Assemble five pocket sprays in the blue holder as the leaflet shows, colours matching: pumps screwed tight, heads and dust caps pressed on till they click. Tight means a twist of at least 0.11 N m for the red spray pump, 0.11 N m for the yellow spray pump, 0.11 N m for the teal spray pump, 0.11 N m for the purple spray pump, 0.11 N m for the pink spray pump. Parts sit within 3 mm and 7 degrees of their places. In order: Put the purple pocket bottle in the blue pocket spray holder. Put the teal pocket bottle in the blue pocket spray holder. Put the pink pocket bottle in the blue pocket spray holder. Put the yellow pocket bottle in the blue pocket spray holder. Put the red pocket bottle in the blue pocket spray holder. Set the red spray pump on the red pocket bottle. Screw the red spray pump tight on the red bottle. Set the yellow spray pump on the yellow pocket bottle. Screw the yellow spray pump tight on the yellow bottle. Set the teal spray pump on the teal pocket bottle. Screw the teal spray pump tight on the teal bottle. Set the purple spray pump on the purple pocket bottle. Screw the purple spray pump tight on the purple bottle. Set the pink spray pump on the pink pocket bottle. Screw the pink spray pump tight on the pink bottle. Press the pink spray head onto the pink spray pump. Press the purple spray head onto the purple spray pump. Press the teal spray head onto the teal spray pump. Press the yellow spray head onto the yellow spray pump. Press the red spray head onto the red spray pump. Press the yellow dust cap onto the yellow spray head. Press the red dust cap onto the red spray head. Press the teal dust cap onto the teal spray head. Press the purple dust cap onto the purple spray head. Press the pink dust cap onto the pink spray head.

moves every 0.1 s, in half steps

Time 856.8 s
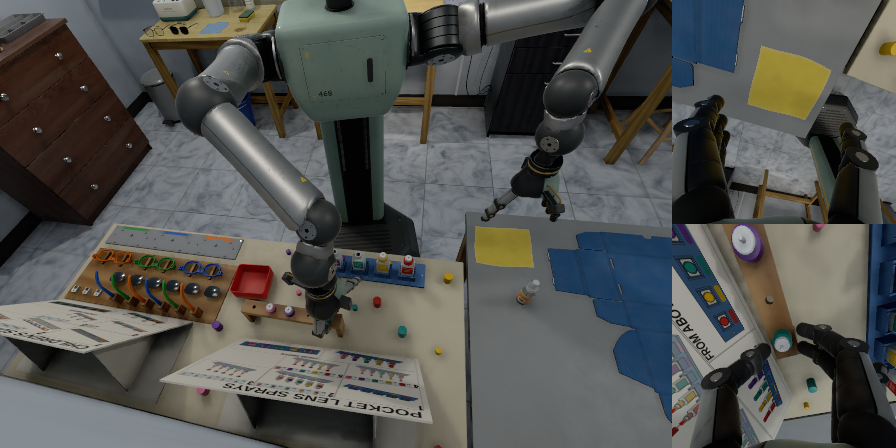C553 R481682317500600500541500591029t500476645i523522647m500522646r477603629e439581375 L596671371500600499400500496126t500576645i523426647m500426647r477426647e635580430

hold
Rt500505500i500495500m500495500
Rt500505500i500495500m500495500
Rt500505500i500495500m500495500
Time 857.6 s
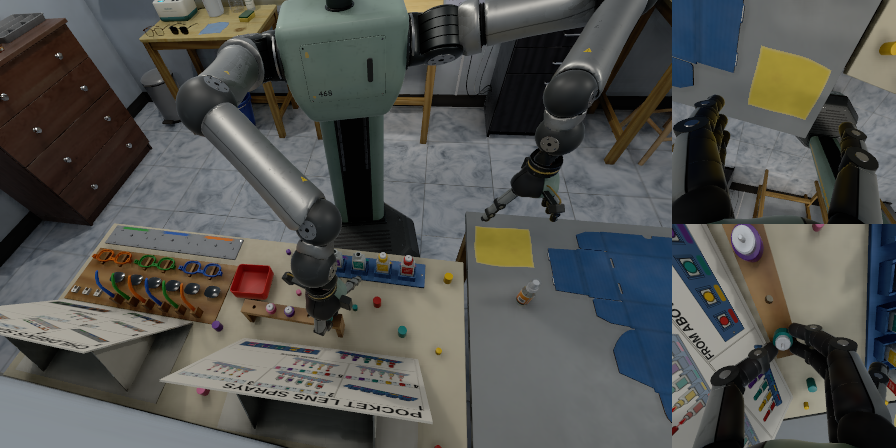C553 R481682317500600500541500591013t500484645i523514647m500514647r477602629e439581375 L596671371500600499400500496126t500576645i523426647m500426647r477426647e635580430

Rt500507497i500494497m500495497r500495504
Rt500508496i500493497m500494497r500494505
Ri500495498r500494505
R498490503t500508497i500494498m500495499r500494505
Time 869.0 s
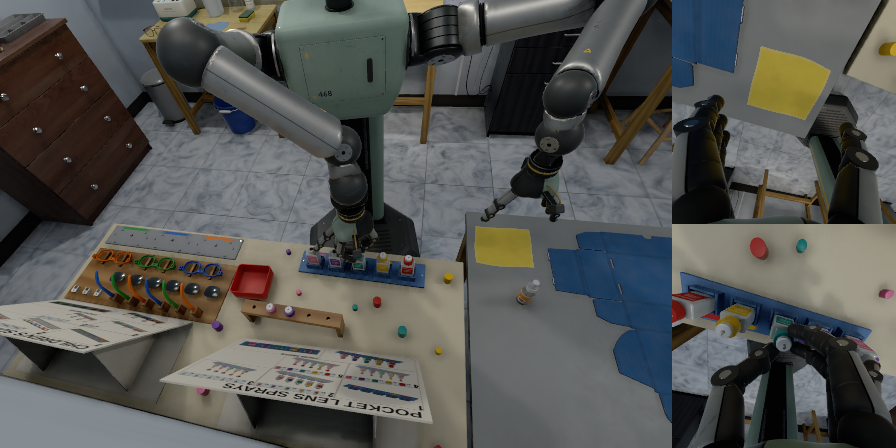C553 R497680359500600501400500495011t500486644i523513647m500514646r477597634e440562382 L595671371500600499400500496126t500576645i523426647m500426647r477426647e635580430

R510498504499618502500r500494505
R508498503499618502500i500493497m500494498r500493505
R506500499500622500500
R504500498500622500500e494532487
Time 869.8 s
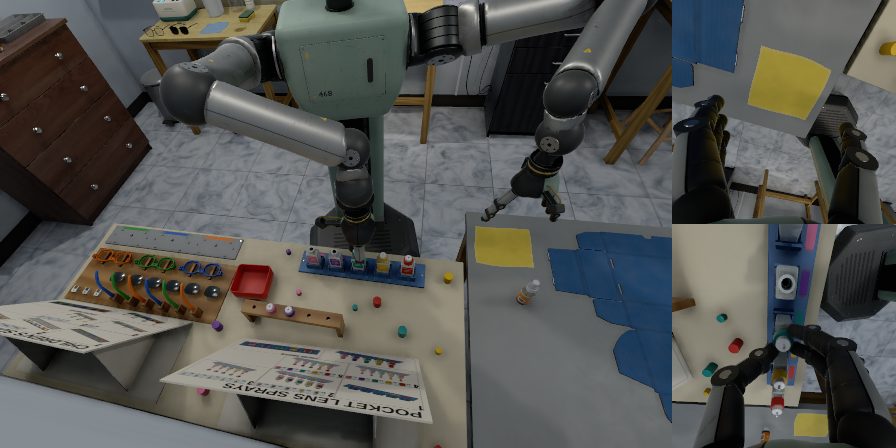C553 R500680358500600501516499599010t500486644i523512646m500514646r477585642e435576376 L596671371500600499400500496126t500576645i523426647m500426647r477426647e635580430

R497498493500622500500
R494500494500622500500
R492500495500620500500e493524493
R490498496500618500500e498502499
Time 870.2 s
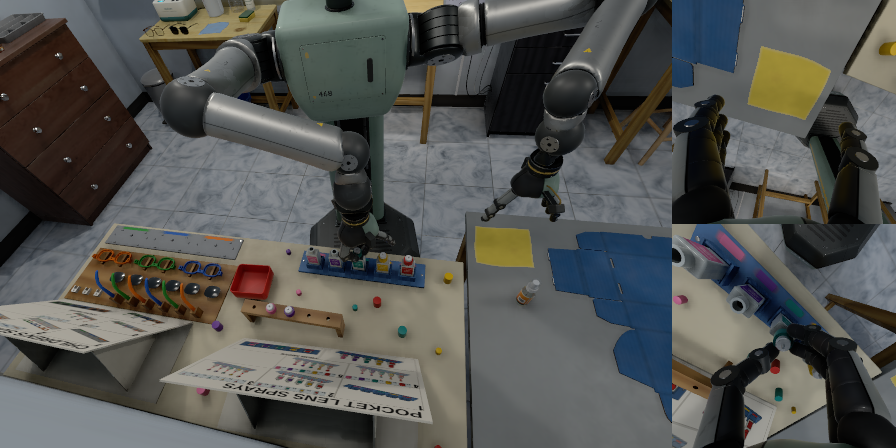C553 R499680356500600501587499549010t500486644i523512646m500514646r477584643e432581375 L595670371500600499400500496126t500576645i523426647m500426647r477426647e635580430

R491498499500622500500e498504499
R490498501500622500500e497502501
R490500501500620500500e496504500
R489498503500618500500e492514497
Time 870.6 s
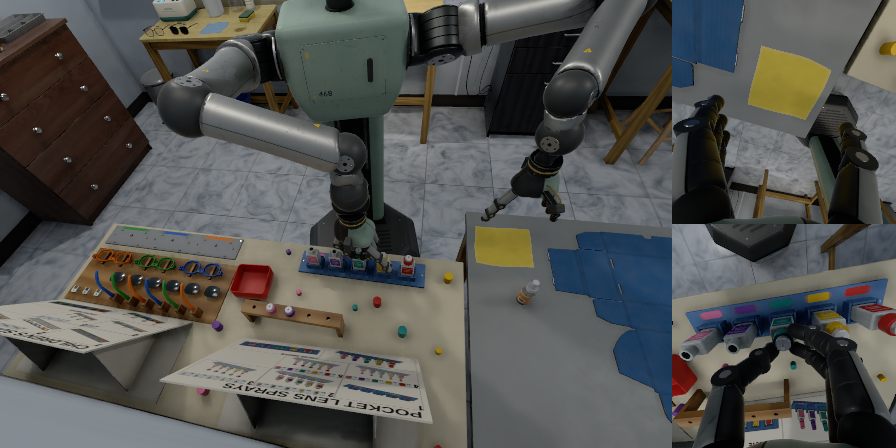C553 R497680356500600501592500461010t500486644i523512646m500514646r477584643e431581375 L596671371500600499400500496126t500576645i523426647m500426647r477426647e635580430

R490498505500616500500e494506499
R491500506500604500500t500505498i500495498m500496498r500499500e496502500
R497498505500560500500t500502500i500499500m500499500
R498498503500508500500t500499500i500501500m500501500r500501500
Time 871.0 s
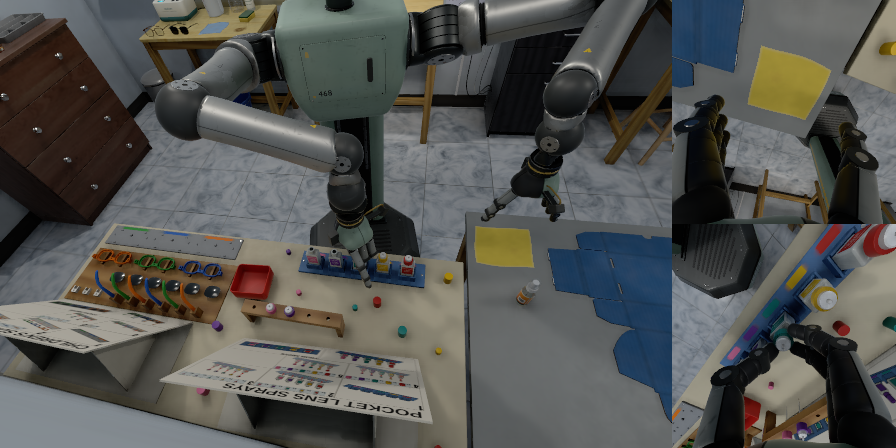C553 R496680356500600501556501417012t500485645i523513647m500514646r477583643e430582375 L596671371500600499400500496126t500576645i523426647m500426647r477426647e635580430

R500498500500448500500
R504498498500406500500t500499500i500501500m500501500e518478504
R507498500500386500500m500501500
R509498501500382500500t500497500i500503500m500504500r500500499
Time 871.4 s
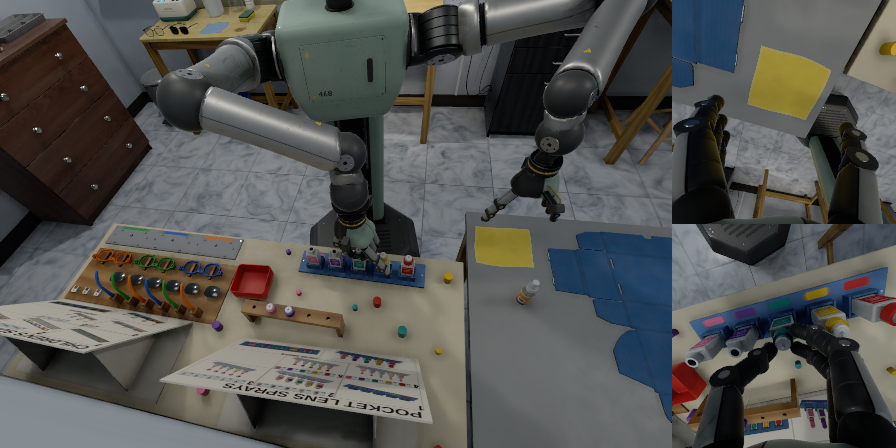C553 R497680356500600501596501472015t500483645i523515647m500516646r477585643e432578376 L596671371500600499400500496126t500576645i523426647m500426647r477426647e635580430

R506498501500382500500t500492499i500508499m500507500r500504497e524472508
R505498503501380498500r500512491
R506498506501378498500t500495500i500505500r500515490e521468511
R506500509498378499500r500512491e526468511
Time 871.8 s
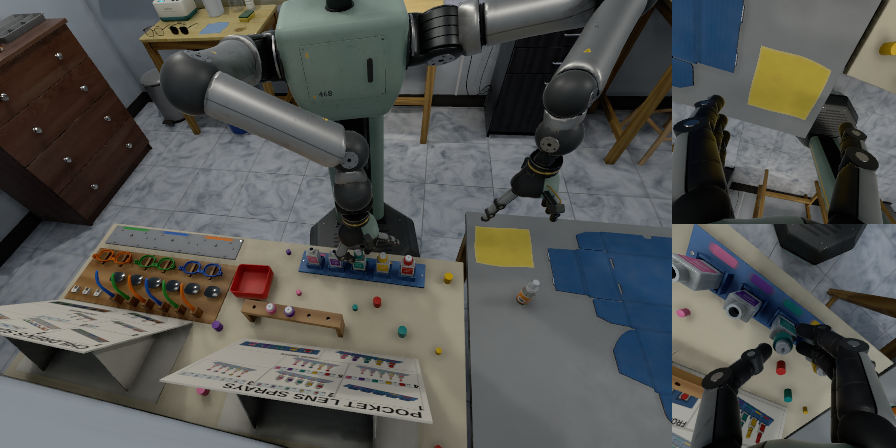C553 R499680356500600501582500558028t500477645i523522646m500522646r477596635e437572378 L595671371500600499400500496126t500576645i523426647m500426647r477426647e635580430

R505498508498380499500r500508494e523468512
R501498510500380500500e520472513
R498498511500380500500r500503498e522472514
R500498512500378500500i500499500e521470515
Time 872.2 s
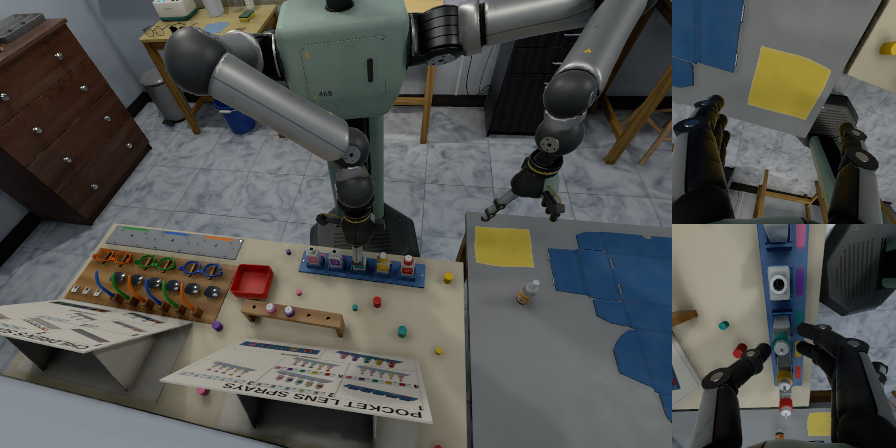C553 R500680358499600501506499600029t500476645i523523647m500522646r477602630e441565381 L596671371500600499400500496126t500576645i523426647m500426647r477426647e635580430

R498498511501380498500e521470515
R495498508501380498500r500502498e522470518
R493498507498380499500r500502498
R490498508498380499500
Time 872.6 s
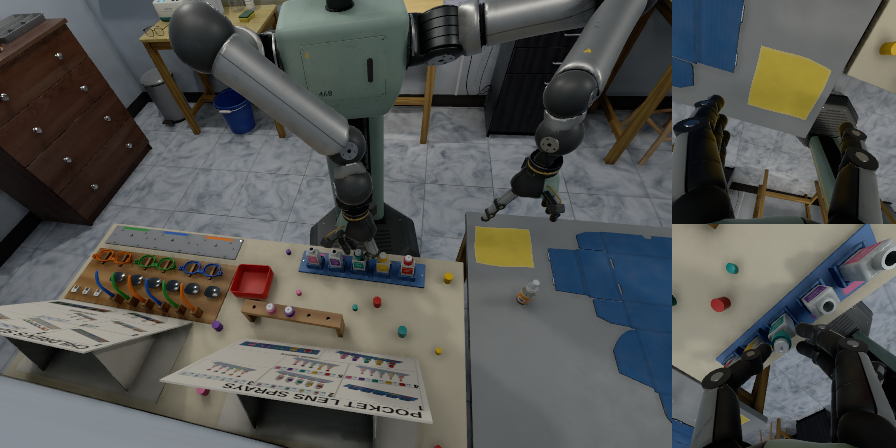C553 R499680360500600501425500567029t500476645i523522647m500522646r477601631e446558385 L596671371500600499400500496126t500576645i523426647m500426647r477426647e635580430

R491498506500380500500
R491498504500382500500e528476520
R489500503500382500500e529476521
R490498501500382500500t500502500i500498500m500498500r500502498e528480520
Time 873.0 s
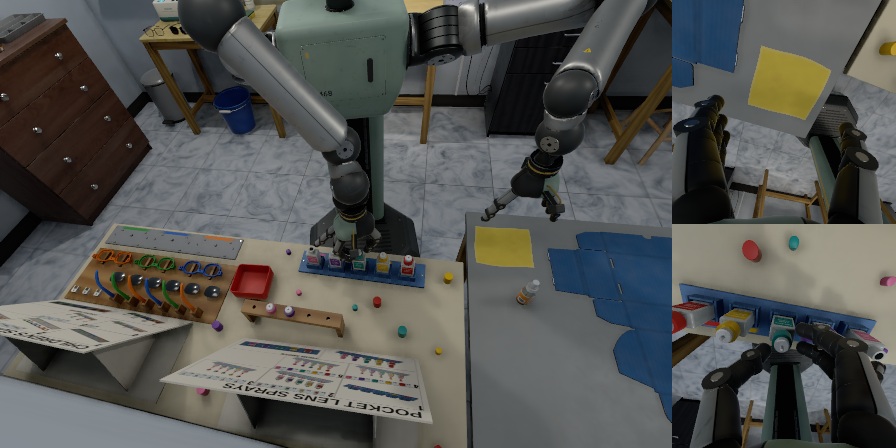C553 R497680360499600501402500483029t500476645i523522647m500522646r477601631e451552389 L596671371500600499400500496126t500576645i523426647m500426647r477426647e635580430

R490498496500382500500t500505500i500495500m500495500e515490510
R492498495501396498500e508496503
R494500499501436498500t500505500i500495500m500495500e504498500
Rt500505500i500495500m500495500
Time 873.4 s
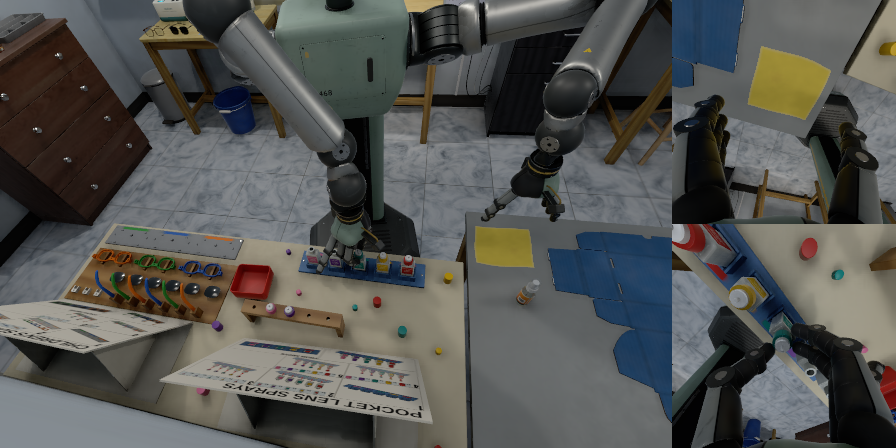C553 R496680359500600501430501429018t500481645i523516647m500517647r477600631e453550391 L595671371500600499400500496126t500576645i523426647m500426647r477426647e635580430

R498498503500496500500t500505500i500495500m500495500
Rt500505500i500495500m500495500
R499498502t500499500i500498500m500495500
R499498502498504499500t500503499i500498499m500498499r500502498
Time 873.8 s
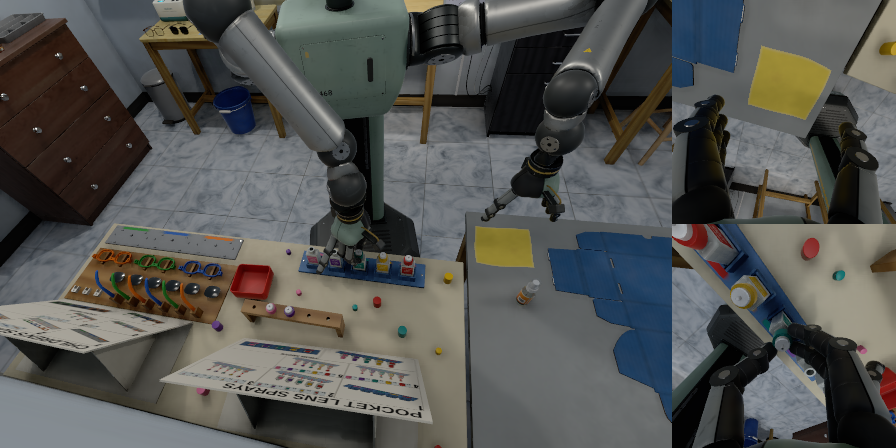C553 R496680359500600501430501429013t500483645i523513647m500513647r477600631e453550391 L596671371500600499400500496126t500576645i523426647m500426647r477426647e635580430

R502500504498540499500t500506497i500496498m500496498r500499500e462528474
R504500505500588500500t500509497i500495498m500496498r500496504e422568444
R502500504502614501500t500509497i500495498m500495498r500494505e424580443
R503498502500620500500r500494504
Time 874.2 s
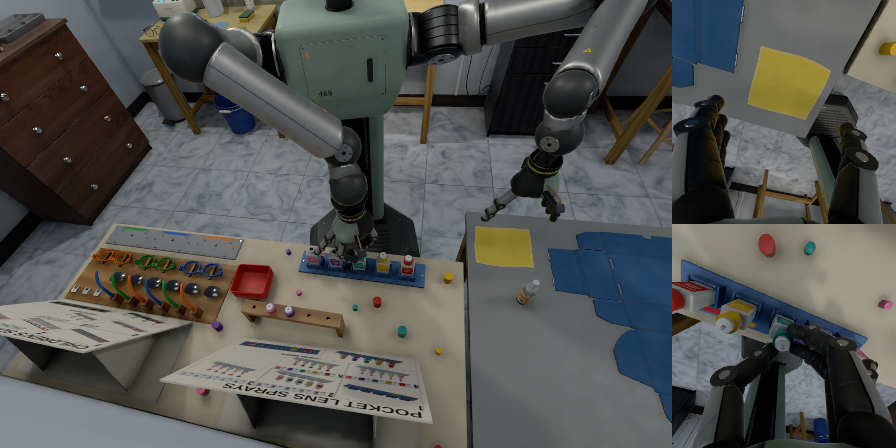C553 R497681359500600501401500486010t500485644i523512646m500513646r477595636e441561383 L595671371500600499400500496126t500576645i523426647m500426647r477426647e635580430

R507498504499622502500i500495498m500494498r500495504
R510498504499618502500i500494498r500496503
R507498500500620500500r500495503
R505500496500620500500r500497502
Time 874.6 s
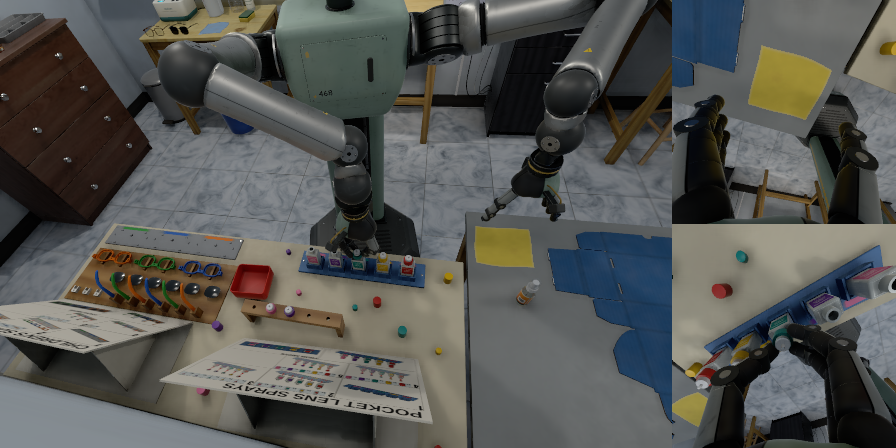C553 R499680359500600501428499569010t500485644i523512646m500513646r477588640e437569379 L596671372500600499400500496126t500576645i523426647m500426647r477426647e635580430

R503500495500620500500e496530488
R503500495500618500500r500498501
R501498494500622500500
R499498494500622500500e495526492
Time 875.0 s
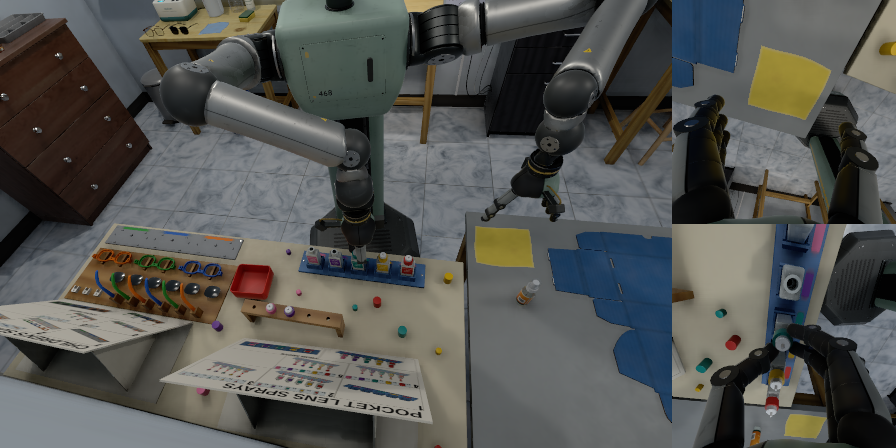C553 R500680358500600501509499600010t500485644i523512646m500513646r477586642e435576376 L596671371500600499400500496126t500576645i523426647m500426647r477426647e635580430

R496498495500618500500r500498501e500516496
R494498494499620502500
R494500494500620500500r500497501
R492500495500622500500e495514497
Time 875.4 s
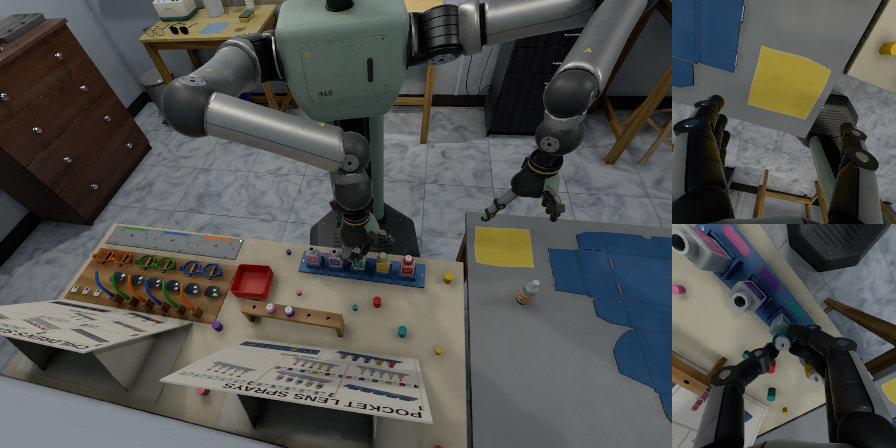C553 R499681356500600501583499556010t500485644i523512646m500513646r477583643e433581375 L596671371500600499400500496126t500576645i523426647m500426647r477426647e635580430

R490498496500622500500r500497501e500502500
R491498499500620500500r500496502e495514497
R489498503500622500500e494508499
R489500503500618500500e496504500
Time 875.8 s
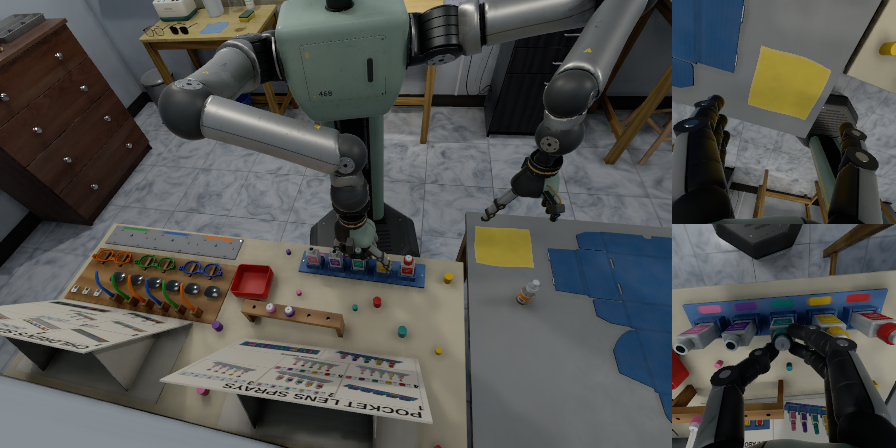C553 R497681355500600501595500469010t500485644i523512646m500513646r477579645e431582375 L596671371500600499400500496126t500576645i523426647m500426647r477426647e635580430

R491498504500618500500e494508499
R491498506500616500500t500505498i500495498m500496498r500499500e496502500
R494498506500576500500t500502499i500498499m500498499e497498501
R497498505500524500500t500499500i500501500m500501500r500501500e502498501
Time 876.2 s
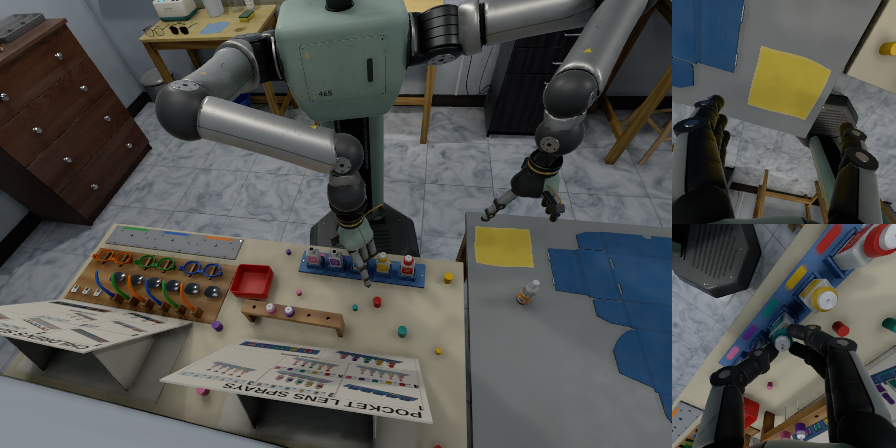C553 R496681356500600501555501417011t500485645i523513646m500513646r477578645e430582375 L596671371500600499400500496126t500576645i523426647m500426647r477426647e635580430

R501498503500464500500
R503498499500414500500t500499500i500501500m500501500
R507500497500390500500i500501500m500501500e521476504
R507498500500382500500t500498500i500502500m500503500
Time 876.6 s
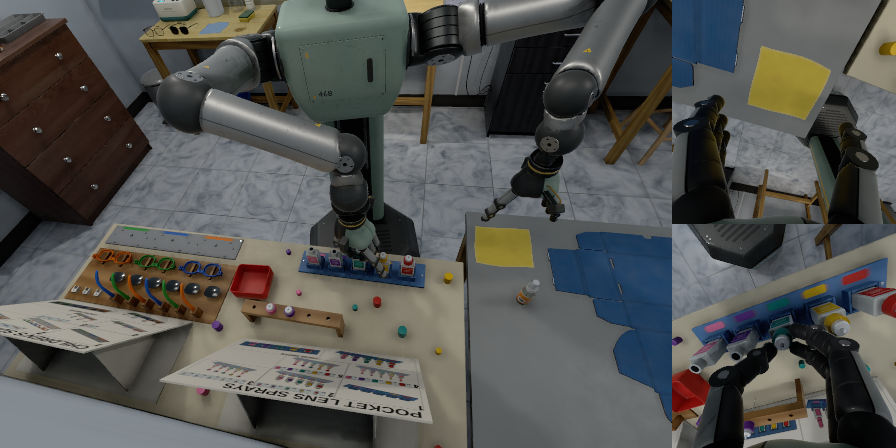C553 R497681356500600501594501466014t500483645i523515647m500514646r477579645e432579376 L596670371500600499400500496126t500576645i523426647m500426647r477426647e635580430

R506498501500380500500t500494500i500506500m500506500r500505497e524470508
R507498504500380500500t500493500i500507500m500507500r500512493
R507498504499380497500t500495500r500517489e522472509
R506498506501380498500r500516489e521470511
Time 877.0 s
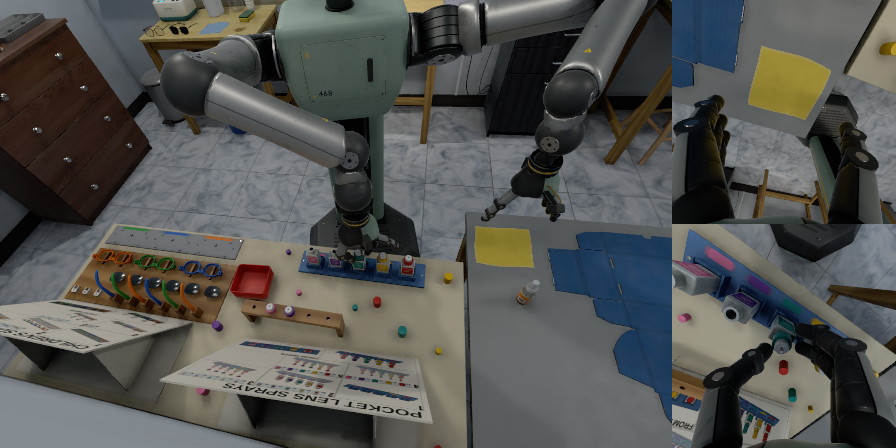C553 R499681356500600501585500553026t500477645i523522647m500521646r477592637e436572378 L596671371500600499400500496126t500576645i523426647m500426647r477426647e635580430

R502498508500382500500i500501500r500511491e523470512
R503498511498382499500r500507494
R501498510498382499500
R499498509500378500500e525468516
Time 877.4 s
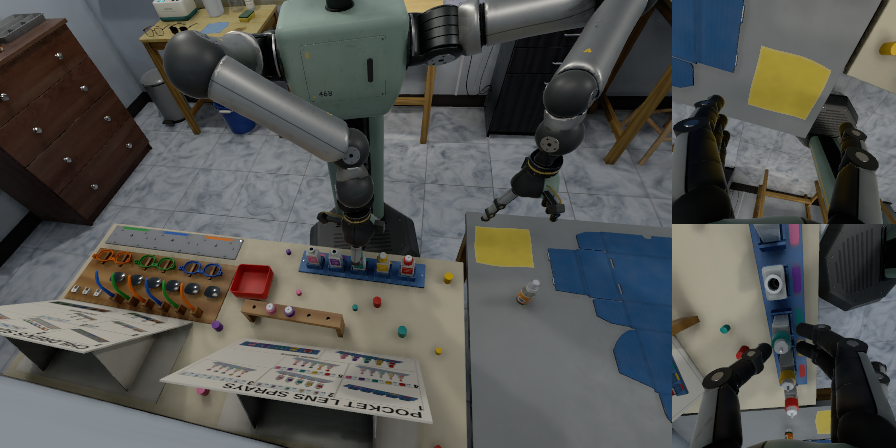C553 R500681358500600500513500599027t500477645i523522647m500522646r477601630e440566380 L596671371500600499400500496126t500576645i523426647m500426647r477426647e635580430

R496498510500378500500e527468517
R495498511500380500500r500501499e523470517
R494500510501382498500e523474517
R491498506501382498500e523474519
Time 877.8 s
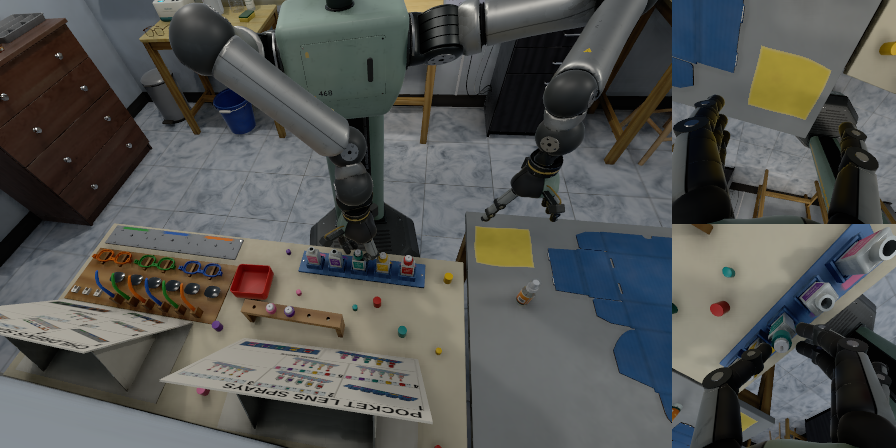C553 R499681359500600501430499572027t500477645i523522647m500522646r477602629e445559384 L596671371500600499400500496126t500576645i523426647m500426647r477426647e635580430

R490498505500380500500e523474519
R491498504498380499500e526476519
R491498504498382499500e526478519
R490498501500382500500t500501500i500498500m500499500e528480520
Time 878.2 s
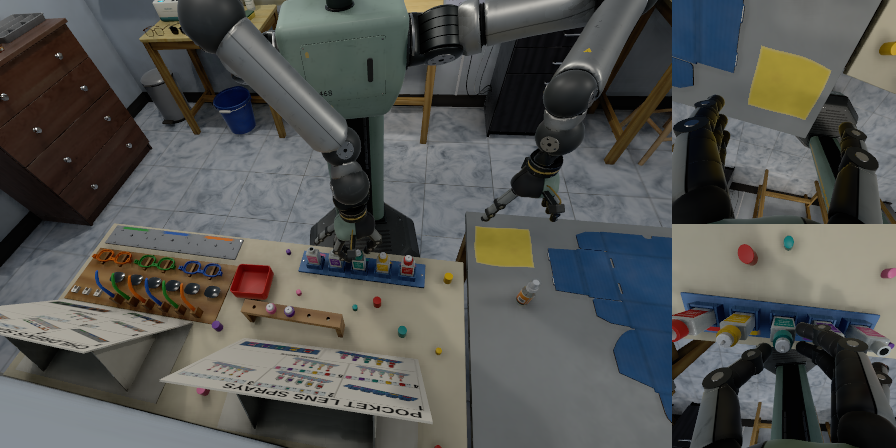C553 R497681360500600500400500502027t500477645i523522647m500522646r477602629e451553389 L596671371500600499400500496126t500576645i523426647m500426647r477426647e635580430

R489498498500380500500t500504500i500495500m500496500e515492510
R490498496500386500500t500505500i500494500m500495500e503498502
R494500499501422498500t500505500i500494500m500495500e499502497
R496500500500464500500t500505500i500494500m500495500
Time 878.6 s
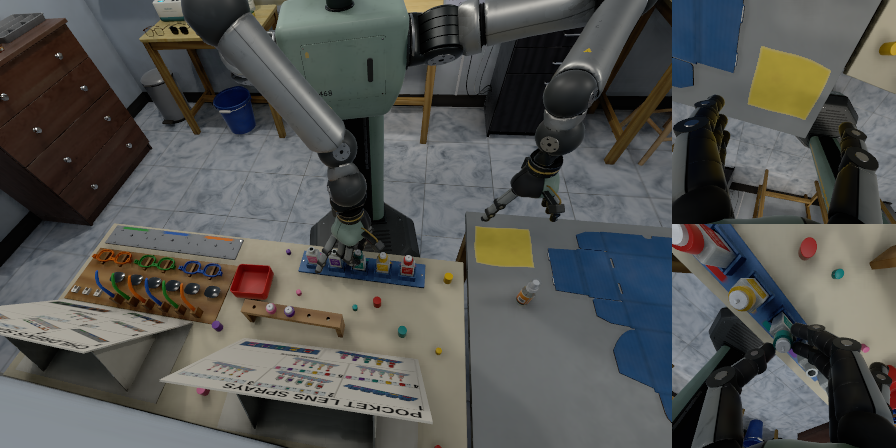C553 R496681359500600501429501429018t500481645i523516647m500517647r477602629e452551391 L595671371500600499400500496126t500576645i523426647m500426647r477426647e635580430

Rt500505500i500494500m500495500
R499498502t500505500i500494500m500495500
Rt500499500i500494500m500500499
Rt500503499i500497499m500498499r500500501
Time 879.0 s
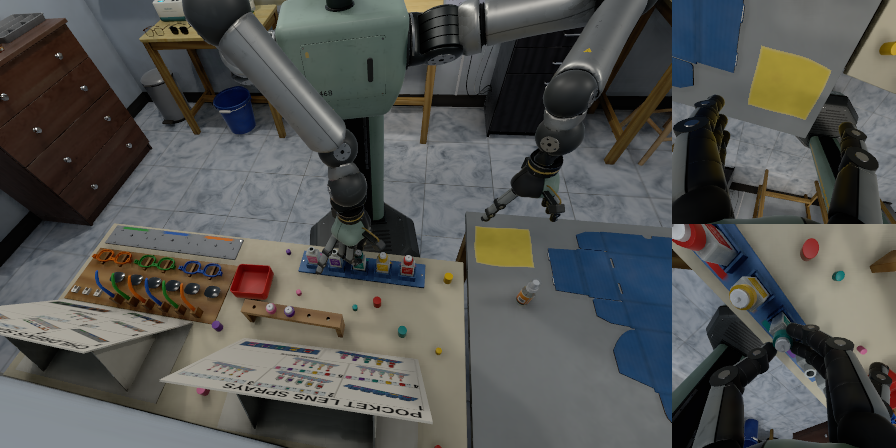C553 R496681359499600501430500429015t500482646i523511648m500515647r477602629e453551391 L596671371500600499400500496126t500576645i523426647m500426647r477426647e635580430

R499498502500514500500t500507497i500496497m500495498r500498502e482514487
R501500506500558500500t500509496r500494505e442544461
R503500507500598500500t500507497r500494505e417576444
R501500506500614500500t500507498i500495499m500495499r500494505e437572454
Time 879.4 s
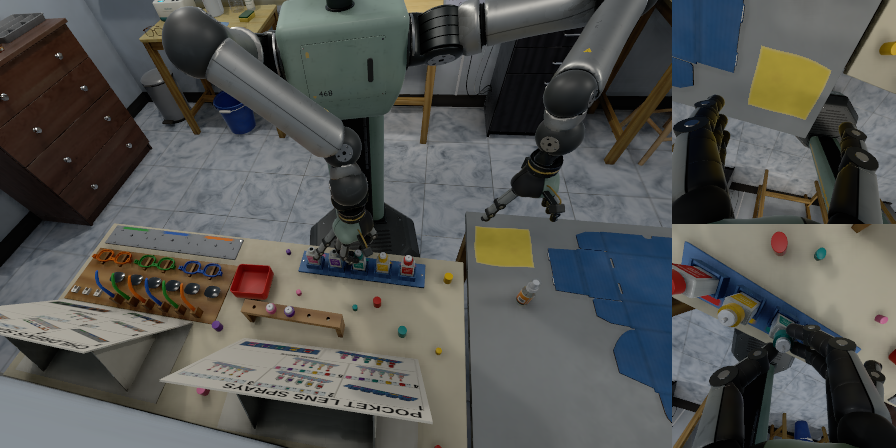C553 R497681359500600501408500460012t500484644i523512646m500514646r477598633e442559384 L596671371500600499400500496126t500576645i523426647m500426647r477426647e635580430

R504498505500618500500t500507498i500494498m500494498r500494505
R510498504500616500500t500508498i500493498m500493498r500493505
R509498501499616502500t500508497r500493504
R506498499499616502500r500493504
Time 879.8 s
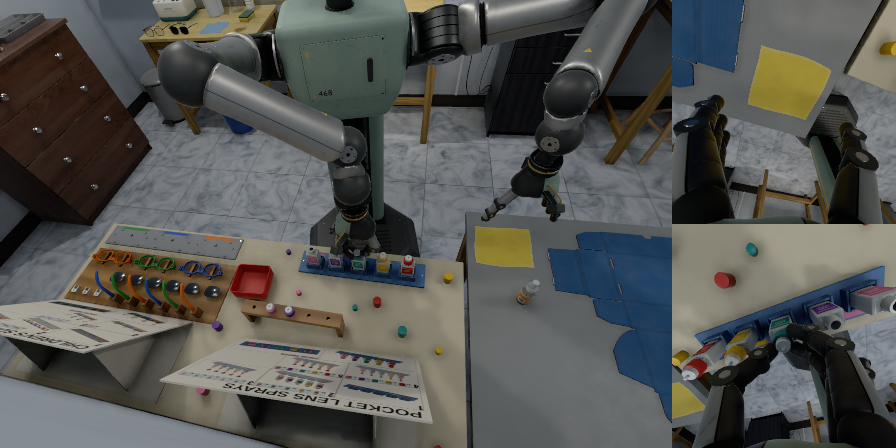C553 R499681360500600501416499555012t500485645i523511647m500514647r477589639e437569379 L596671372500600499400500496126t500576645i523426647m500426647r477426647e635580430

R505500496500616500500r500493504e496530488
R502500497500618500500r500493504
R502500497500618500500r500493504
R501500494500614500500r500494503e496530491
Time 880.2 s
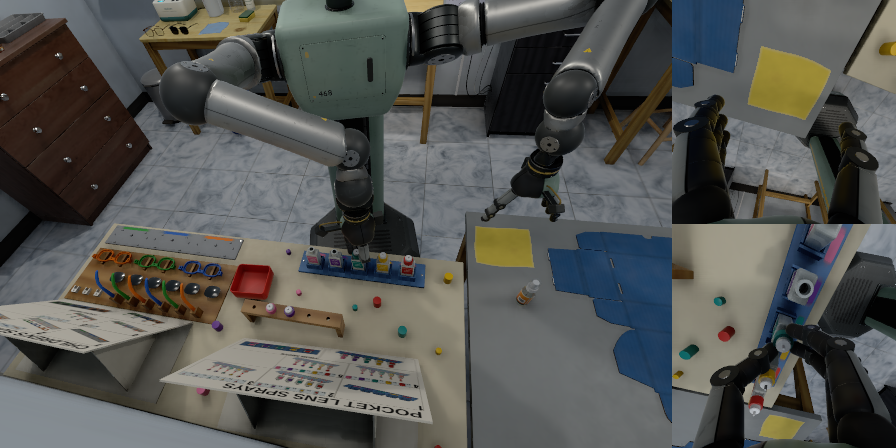C553 R500681358500600501489499599011t500485645i523511647m500514647r477582643e435575376 L596671371500600499400500496126t500576645i523426647m500426647r477426647e635580430

R500498493500618500500e500516496
R497498493500616500500
R494498494500616500500
R493500496500616500500e493526493
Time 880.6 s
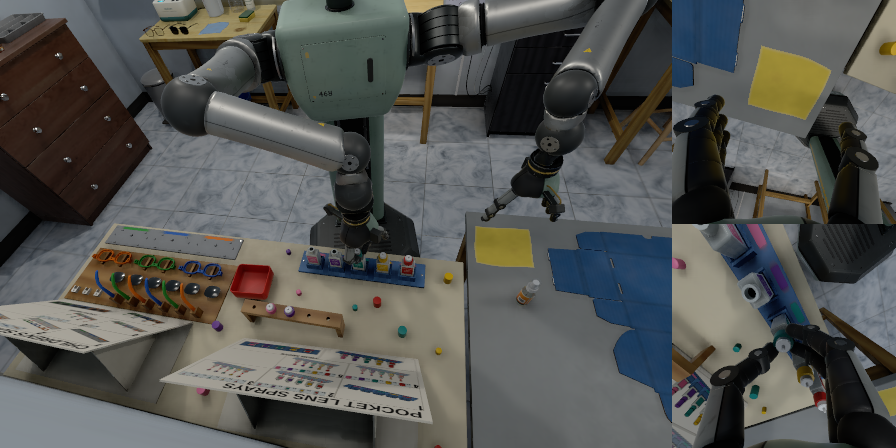C553 R499681356500600501569499572011t500485645i523511647m500514647r477579645e433580375 L596671371500600499400500496126t500576645i523426647m500426647r477426647e635580430

R493500496499618502500e501504498
R492498497499616502500e500502500
R491498499500616500500e497498501
R490500501500616500500e491504499
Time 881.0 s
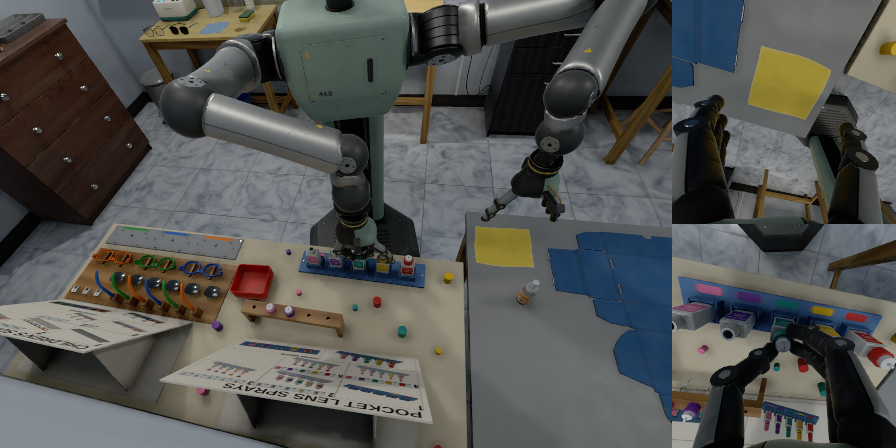C553 R498681355500600501600500495011t500485645i523511647m500514647r477579645e432581375 L596671371500600499400500496126t500576645i523426647m500426647r477426647e635580430

R490498501500602500500t500505498i500496498m500496498e496504500
R493498503500558500500t500501500i500499500m500499500e500502500
R499498502500500500500t500499500i500501500m500501500
R503498502500442500500
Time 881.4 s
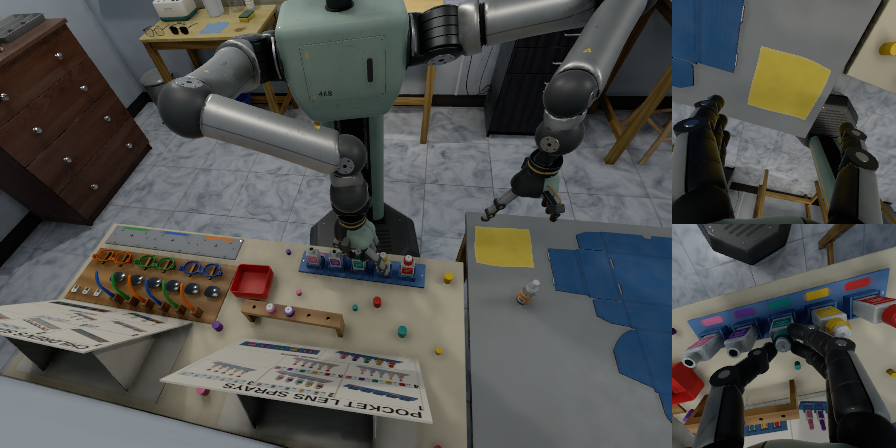C553 R497681355500600501595501469014t500483645i523513647m500515647r477579645e431581375 L596671371500600499400500496126t500576645i523426647m500426647r477426647e635580430

R505498503500402500500t500499500i500501500m500501500e520476505
R507498504498386499500i500501500m500501500
R507498504498380499500t500497500i500503500m500504500
R505498508500380500500t500493499i500509499m500506500r500510495e522470509
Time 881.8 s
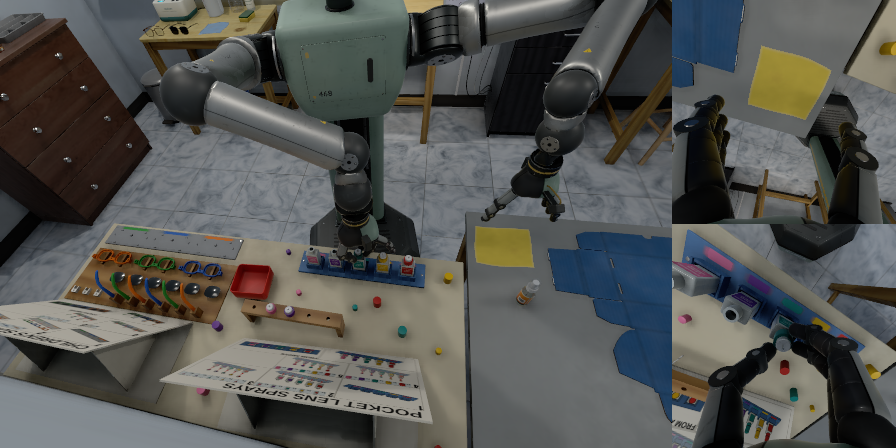C553 R499681356500600500586500551019t500481645i523515647m500517647r477579645e435576376 L596671371500600499400500496126t500576645i523426647m500426647r477426647e635580430

R504498509500380500500i500508499r500514492e524466510
R504498509500380500500t500497500i500505500m500503500r500516490e521468511
R502498508500394500500i500501500r500513491e520474510
R499500506500438500500r500510492
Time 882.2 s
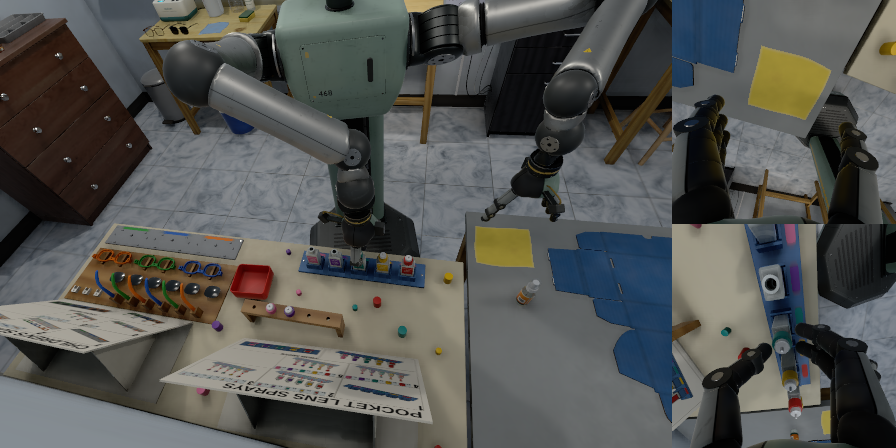C553 R500681357499600501523500597027t500477645i523521647m500521647r477597634e439569379 L596671371500600499400500496126t500576645i523426647m500426647r477426647e635580430

R498498503r500507494
hold
hold
R499498502t500502500i500498500m500498500
R500498500500502500500t500505499i500496499m500496499r500500501
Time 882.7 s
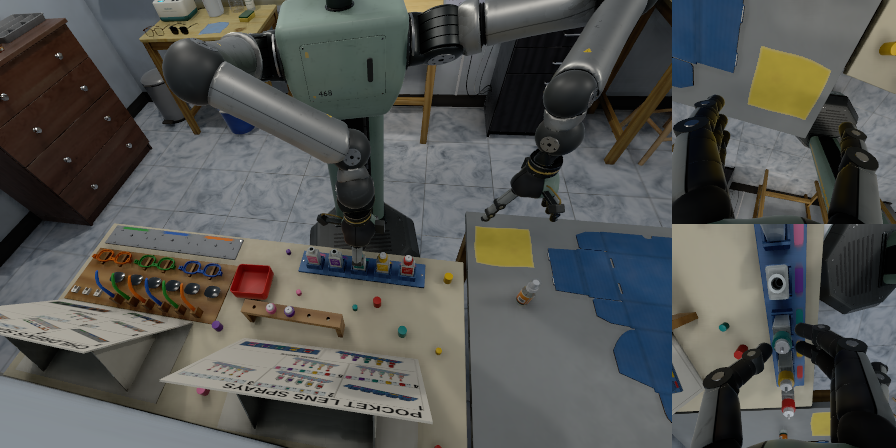C553 R500681357500600501520499598026t500477645i523521647m500521647r477602629e439568379 L596671371500600499400500496126t500576645i523426647m500426647r477426647e635580430

Rt500501500i500499500m500498500r500501500
Rt500504500i500496500m500496500
Rt500504500i500496500m500496500
Rt500505500i500495500m500495500
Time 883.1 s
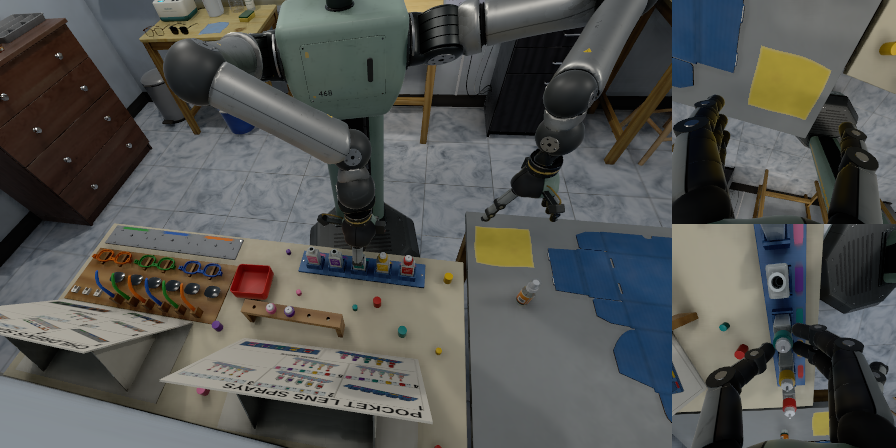C553 R500681357499600501521499598018t500481645i523517646m500517647r477602630e440568379 L596671371500600499400500496126t500576645i523426647m500426647r477426647e635580430

Rt500505500i500495500m500495500
Rt500499500i500496500m500500499
Ri500495500m500500499
Rt500502499i500499500m500498499
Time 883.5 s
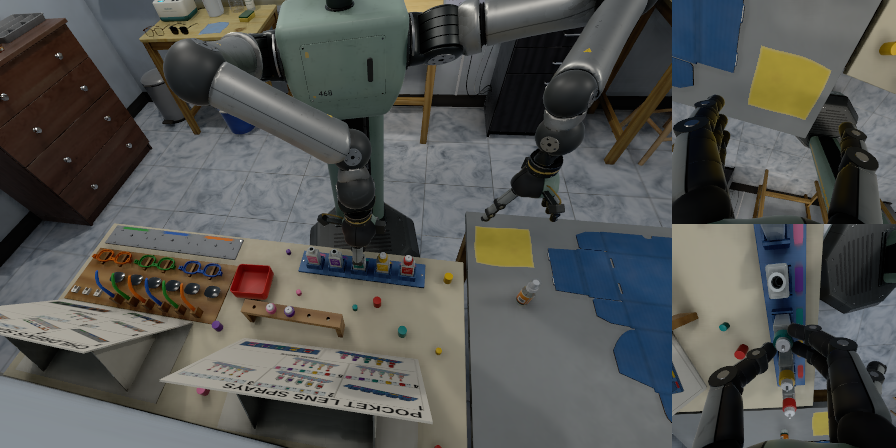C553 R500681357499600501521499598017t500482645i523513647m500516646r477601631e440568379 L596671371500600499400500496126t500576645i523426647m500426647r477426647e635580430

Rt500516494i500491496m500488496r500499500
Rt500525488i500485492m500481492r500496503
Ri500484492m500482492r500493505
R499498502501506498500m500482493r500494504
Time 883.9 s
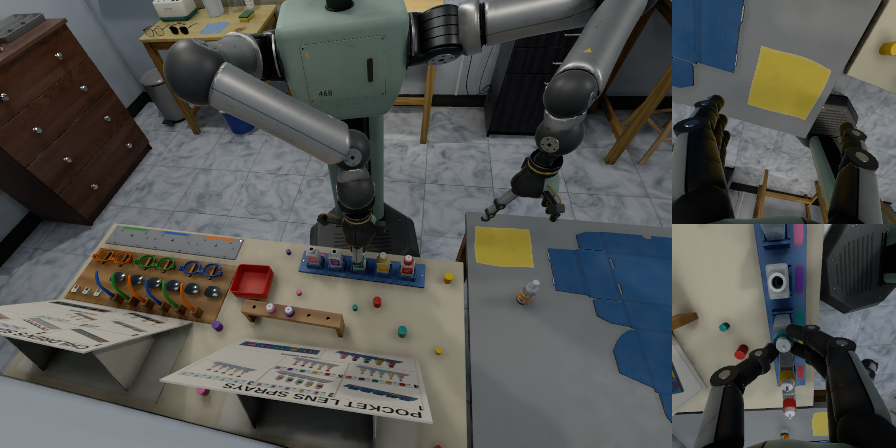C553 R500681357499600501521499598010t500486644i523511646m500513646r477594636e440568379 L596671371500600499400500496126t500576645i523426647m500426647r477426647e635580430

R497498501500538500500t500520490r500497502
R497498498500572500500r500499500
R495500497500588500500t500521489i500483492m500481491r500501499e489524491
R493500496500594500500t500520490i500485493m500483492
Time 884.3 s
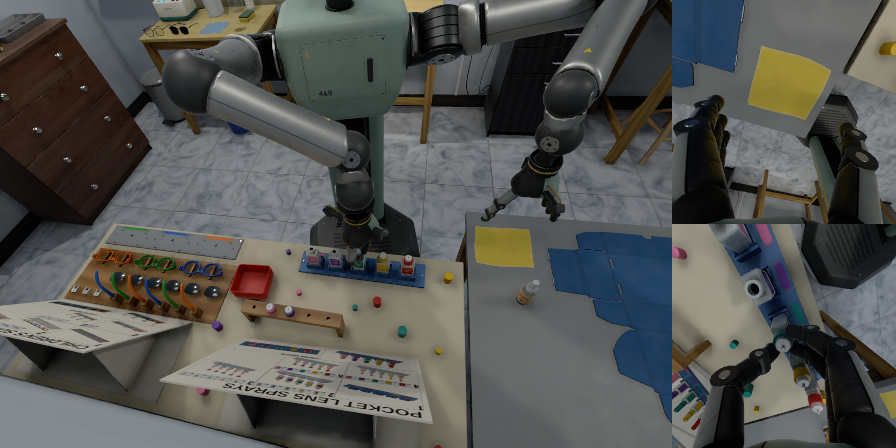C553 R500681356500600501561499579009t500486644i523511645m500513646r477586642e437572378 L596671371500600499400500496126t500576645i523426647m500426647r477426647e635580430

R495498497500594500500t500523488i500482491m500481491r500503498
R492498497500588500500t500522489i500482492m500484493
R494498501500556500500t500519491i500483492m500488495
Rt500522489i500481491m500486494
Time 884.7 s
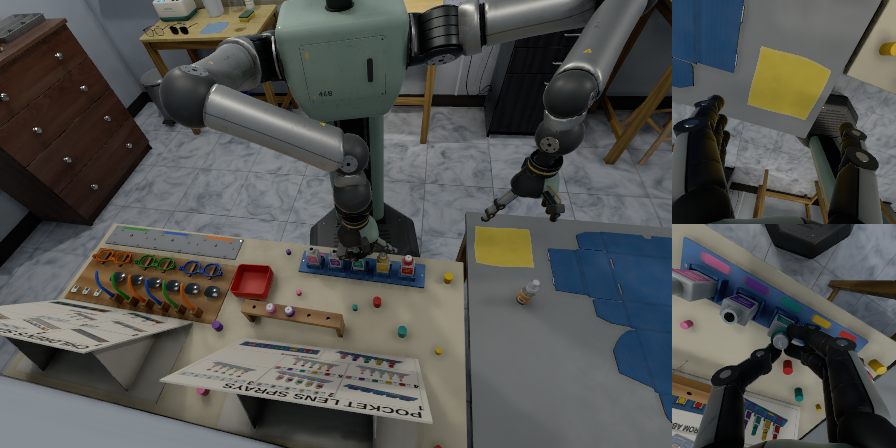C553 R499681355500600501594500533000t500490642i523512646m500504642r477585643e434577376 L595671371500600499400500496126t500576645i523426647m500426647r477426647e635580430

Rt500518490i500481491
R499498502t500515492i500483492m500494497
Rr500504497
Rt500509495i500489495m500499499r500508495
Rt500497500i500500498m500509502r500514489
